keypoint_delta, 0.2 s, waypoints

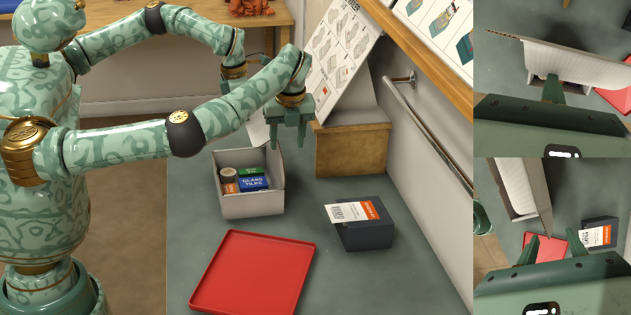R 99 704 1297, -2 99 16, 99 0 14, 52. L 1 727 1491, 16 99 2, 14 0 -99, 0. Base. Camera 933, -1 50 87, 100 3 0

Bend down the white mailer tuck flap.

R500500500 L500501500500501501500501501 B500500500
